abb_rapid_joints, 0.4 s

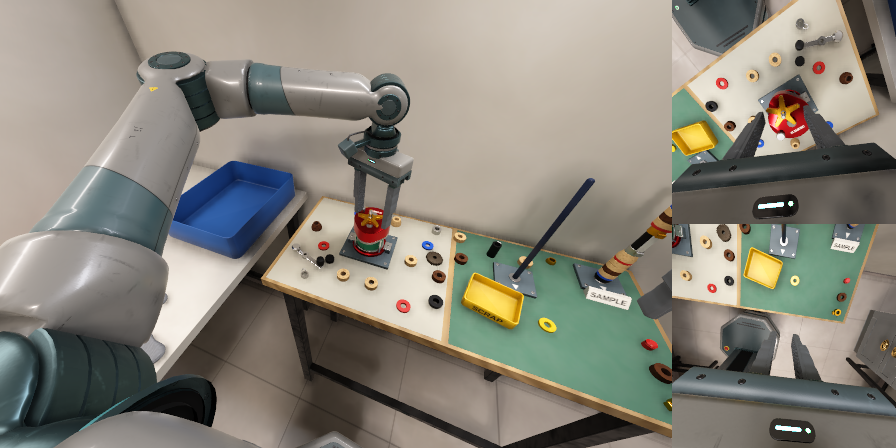R joints 120 52 -91 126 -61 98 71, 435 -246 1048, 0 0 -100, 8 -100 0, 29. L joints 105 36 -100 104 102 -86 -132, 590 166 920, 0 0 -100, 32 95 0, 72. Torso joints 588. Base. Camera 130 36 1319, 66 33 -68, 44 -90 0
T_ROB_R: MoveAbsJ [120.4,52.5,-90.9,125.9,-61.4,97.6,70.8], vmax, fine, tool0;
T_ROB_R: g_MoveTo 28.7;
T_ROB_L: MoveAbsJ [105.4,35.7,-99.7,104.2,101.8,-86.4,-131.8], vmax, fine, tool0;
T_ROB_L: g_MoveTo 72.3;
Set_torso [587.7];
Set_base [0.0,0.0,0.0];

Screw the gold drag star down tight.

T_ROB_L: MoveAbsJ [108.7,35.8,-104.4,104.4,103.8,-83.2,-72.7], vmax, fine, tool0;
